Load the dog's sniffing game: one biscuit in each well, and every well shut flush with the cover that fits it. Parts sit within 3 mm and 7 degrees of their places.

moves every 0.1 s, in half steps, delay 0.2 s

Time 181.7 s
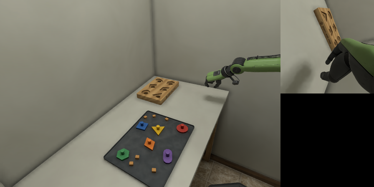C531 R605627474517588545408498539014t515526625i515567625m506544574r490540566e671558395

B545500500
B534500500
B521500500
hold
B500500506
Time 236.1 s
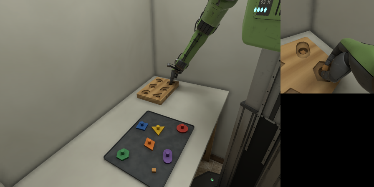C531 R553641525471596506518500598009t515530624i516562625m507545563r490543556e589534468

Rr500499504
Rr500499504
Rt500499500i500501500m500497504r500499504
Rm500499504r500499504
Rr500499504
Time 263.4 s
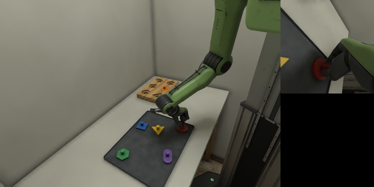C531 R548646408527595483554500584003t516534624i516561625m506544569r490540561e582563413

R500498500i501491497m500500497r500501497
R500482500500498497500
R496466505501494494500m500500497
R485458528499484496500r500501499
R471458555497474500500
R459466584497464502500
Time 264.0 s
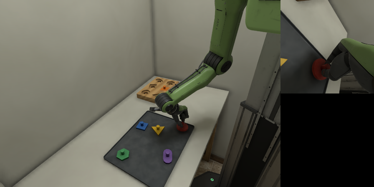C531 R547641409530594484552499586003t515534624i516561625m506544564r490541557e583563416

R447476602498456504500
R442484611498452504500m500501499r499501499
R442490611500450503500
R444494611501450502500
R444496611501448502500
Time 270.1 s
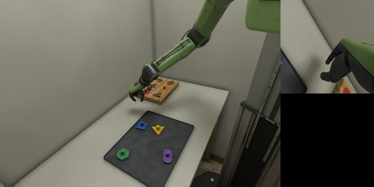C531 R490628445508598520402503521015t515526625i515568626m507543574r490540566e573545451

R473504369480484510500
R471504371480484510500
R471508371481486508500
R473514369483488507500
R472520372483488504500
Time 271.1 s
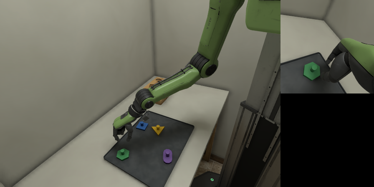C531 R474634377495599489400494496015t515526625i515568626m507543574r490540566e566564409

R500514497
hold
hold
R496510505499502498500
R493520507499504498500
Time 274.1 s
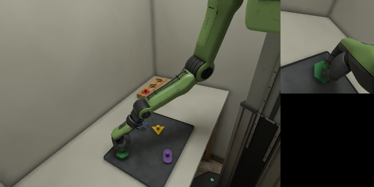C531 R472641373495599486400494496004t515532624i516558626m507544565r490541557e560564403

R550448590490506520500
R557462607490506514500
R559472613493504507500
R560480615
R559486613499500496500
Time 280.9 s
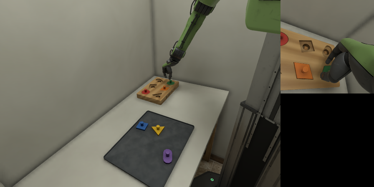C531 R542624508508600501448503586015t515526624i515568625m506543574r490540566e583510476

R452492399513520508500
R450496396510530510500
R448498392507538510500
R442500389503544508500
R441502387501548504500
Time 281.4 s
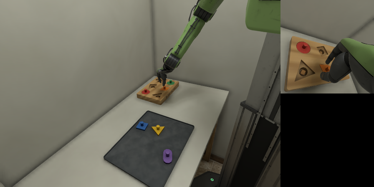C531 R530622483503599511465491593015t515526624i515568625m506543574r490540566e584519472

R440502388497550500500
R440500388494550495500
R440502388491548491500
R439502391491546487500
R439504391488544484500
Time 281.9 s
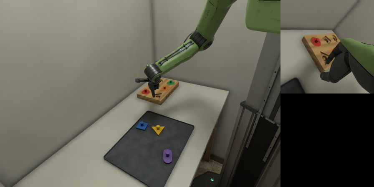C531 R513622452507600506510493599015t515526624i515568625m506543574r490540566e575547449

R440506393488540484500
R447506405491534487500
R454508422493526490500
R469510446495520493500
R483508466499514496500
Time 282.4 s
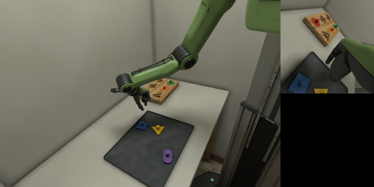C531 R498623424520598491545498589015t515526624i515568625m506543574r490540566e549557421

R493506483500508500500
hold
R500500500500500500500
hold
R500500500
R500510500e501510502
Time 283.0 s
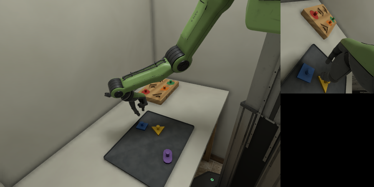C531 R495625417522597488553498585015t515526624i515568625m506543574r490540566e540556412

R500524500e500526500
R500540500e500538500
R500548500e499542498
R499550498e498542497
R499546498e499542498
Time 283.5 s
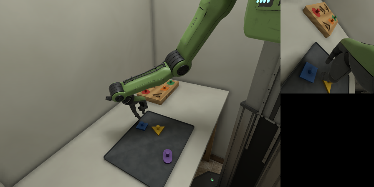C531 R495631418522597488553498585015t515526624i515568625m506543574r490540566e540561412

R500534500e502542503
R500514500e502528503
hold
hold
hold
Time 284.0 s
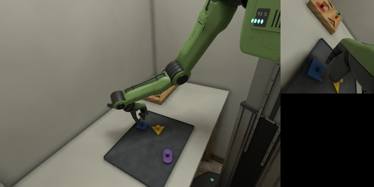C531 R495640417522597488553498585015t515526624i515568625m506543574r490540566e540571412

hold
R501512502500500503500
R501522504
R501524504500500503500
R500520503500500503500
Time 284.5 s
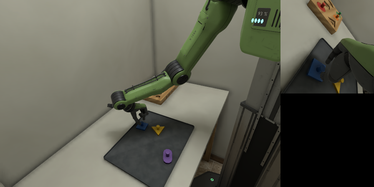C531 R495642418521597488553499585015t515526624i515568625m506543574r490540566e540571412

R500514500500500503500
R500508500
hold
hold
Rt500504500i500497500
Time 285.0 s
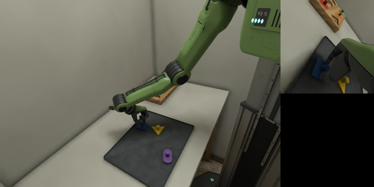C531 R495646418519597488553500585015t515526624i515568625m506543574r490540566e540571411

Rt500505500
Ri500497500
Rt500504500i500496500
Rt500504500
Rt499504500i500496500
Rt499504500i500496500
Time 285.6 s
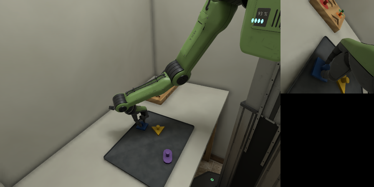C531 R495646418519597488553500585008t516531624i515565625m506543574r490540566e540571411

Rt500501500i500499500
Rt501505498i501496498m500500499r500500499
Rt501509497i501492497m500500497r500500497
Rt501511496i501490497
Rm500500497r500500497
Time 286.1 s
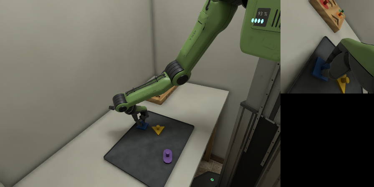C531 R495646418519597488553500585004t515534625i516562625m506543574r490540566e540571411

Rm500500497r500500497
Rt501509497i502490497m500500497r500500497
Rm500500497r500500497
R500498497
R499486498499494498500m500500497r500501497
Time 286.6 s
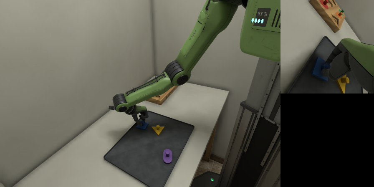C531 R495646418519597488553500585002t515535624i515562625m507543569r490540561e540571411

R500474500495486496500
R499464506492478496500m500500497
R499458508492472499500r500501499
R503456518492464503500
R509456530493456507500m500501499r500502499
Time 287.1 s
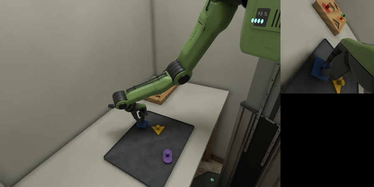C531 R495641419522597487545502589002t515535624i516562625m507544565r490541557e542572414

R516456550500454510500
R520458569507454513500
R521466581511452512500
R522476585513452511500
R522484585515454507500
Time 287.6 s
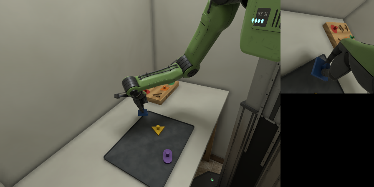C531 R498629430520598493506506600003t515535624i516562625m507544563r490543556e557571431

R522490585515454504500
R520494586516452501500
R519496585513452498500
R519500585513454493500
R519500582513454491500
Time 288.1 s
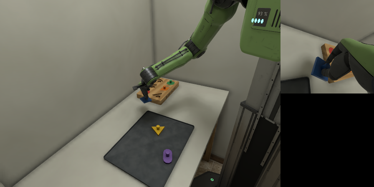C531 R503625455513598514462492592003t516535624i516562625m507545563r490543556e571556456

R518500580512454486500
R517500579513456483500
R517502579510456480500
R518502580509456479500
R518504583505458477500
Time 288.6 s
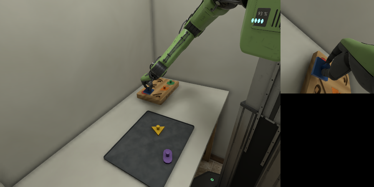C531 R509625478514594531425490565003t516535624i516562625m507545563r490543556e573534473

R517506586501460477500
R518510583496466481500
R518514583488476487500
R517518579482488498500
R517522572479500508500
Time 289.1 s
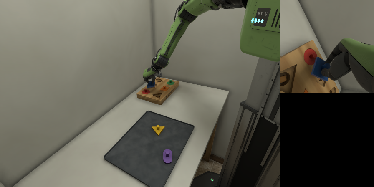C531 R514626501519590540405506532003t516535624i516562625m507545563r490543556e566517478

R512528555482512516500
R510532537486518518500
R504530517490516514500
R501524504495514511500t502509498i501490497m500501499
R498512501
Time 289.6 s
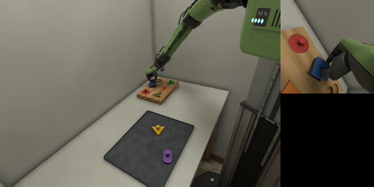C531 R518633518512596524406504533003t516535624i516562625m507545563r490543556e572527476

hold
hold
hold
R499500498
hold
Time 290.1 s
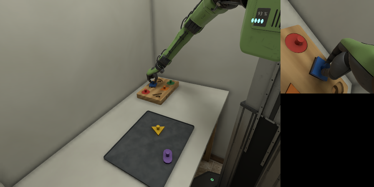C531 R518636519509597521408500538003t516535624i516561625m507545562r490543556e573532473

R498500501500498500500
R498502501500494500500
R498504501
R500506500
R499508498501500502500
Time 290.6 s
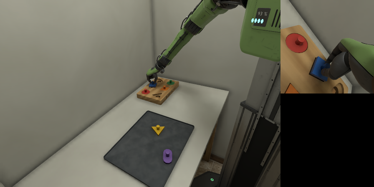C531 R517637519508597522407500536003t516535624i516561625m507545562r490543556e573533473

R499508498
R502510499
R500510497
R500510500501500502500
R500510500
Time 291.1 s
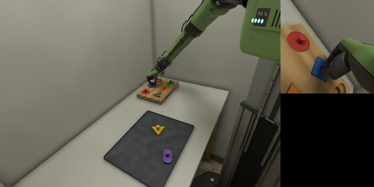C531 R517639519507597522407499536003t516535624i516561625m507545562r490543556e574536471

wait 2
Rt500507498i501493498
Rt500502499i500497499
Rt500499500i500501500
Rt500498500i500502500
Rt500497500i500503500
Rt500496500i500504500
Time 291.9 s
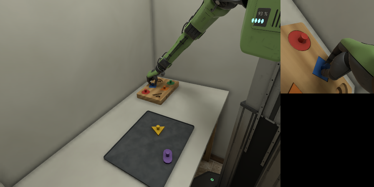C531 R517641519507597522407498536005t516534624i515563625m507545562r490543556e573539470

Rt500494500i500504500m500499505r500498504
Ri500502500m500499506r500499505
R500492500500496500500m500500506r500499505
R500484500500490497500t499498500m500501504r500499506
R498476494500482493500m500500502
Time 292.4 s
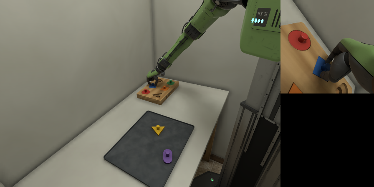C531 R517641519507597522407498535014t516527624i515567625m507544567r490542560e573539470

R499470481499476491500m499500502r500499504
R499472457497468485500m499500502
R498480422494460482500m500500502
R499490395494456482500m500500502
R500494380496456483500
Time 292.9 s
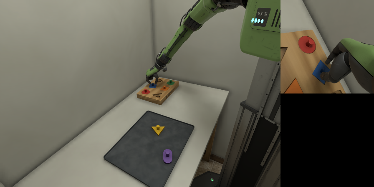C531 R517634512511597523401508513015t515526624i516567625m506545571r490540566e573528475

R501496371495460486500
R503496370494466492500m500499501
R501498371490472497500
R501498371490480503500m500499501
R502498373489490508500m500500501
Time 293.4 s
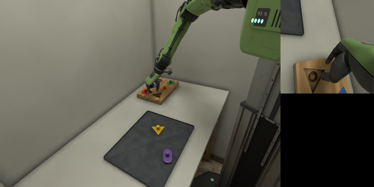C531 R517633478513596523405519476015t515526624i516567625m506544573r490540566e568518478

R502498373485496510500
R502500373484502512500
R501502374482508513500
R502506376482514513500
R500510377480518510500
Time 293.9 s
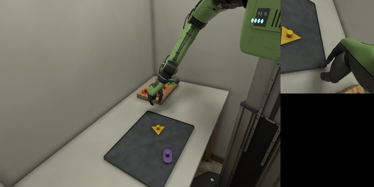C531 R517633443503599512405507469015t515526624i516567625m506544574r490540566e578528475

R498514388482520506500
R498518405484520502500
R500522428489516498500
R500526456492512496500
R502522479495510496500
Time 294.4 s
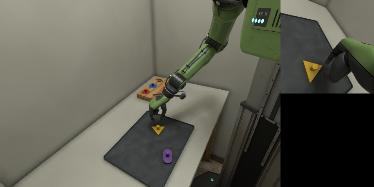C531 R516637413498600496401497486015t515526624i516567625m506544574r490540566e596554455

R503510493
hold
hold
hold
hold
hold
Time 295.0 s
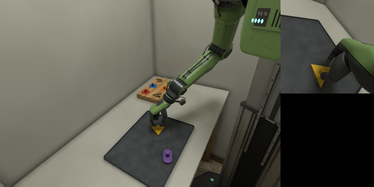C531 R517640408499600494400499492015t515526624i516567625m506544574r490540566e599560447

R500498503
hold
R500500500
hold
R500502500
R498510501
R496520501502502499500
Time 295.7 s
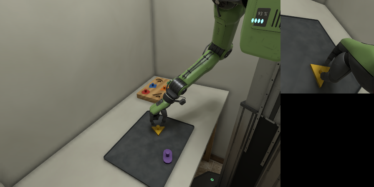C531 R516640408499600494400499492015t515526624i516567625m506544574r490540566e599560447

R497522500
R497518500500502500500
R500514500
R501508502
hold
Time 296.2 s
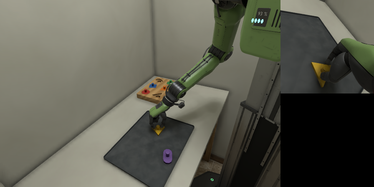C531 R516645409500600494400499493015t515526624i516567625m506544574r490540566e598562444

hold
Rt500504500i499497500
Rt500505500
Rt500505500i500496500
Rt500504500i500496500
Rt500504500i500496500
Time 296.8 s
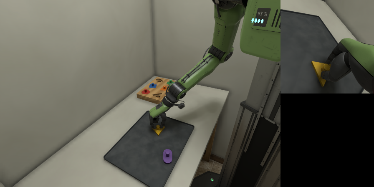C531 R516646409500600494400499493010t515530624i515565625m506544574r490540566e598563444

Rt500504500i501496500
Rt500502500i500498500
Rt500503499i500496499m500500499
Rt501508497i501492497m500500497r500500497
Rt501511496i502489496
Rm500500497r500500497
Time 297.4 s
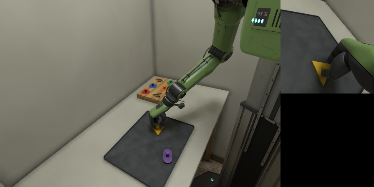C531 R516646409500600494400499493004t515533624i515561625m506544574r490540566e598563444

Rm500500497r500500497
Rm500500497r500500497
Rm500500497r500500497
hold
R500498500m500500497r500501497
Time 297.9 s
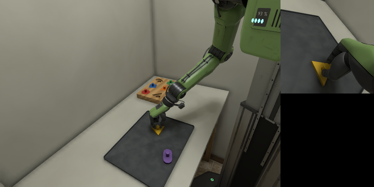C531 R516646409500600494400499493003t515534624i516560625m506544569r490540561e598563444

R500482500500496503500
R503466505500488507500m500500497r500501498
R505458528501480512500
R508456556501470512500m500501498r500501499
R510462589503462508500
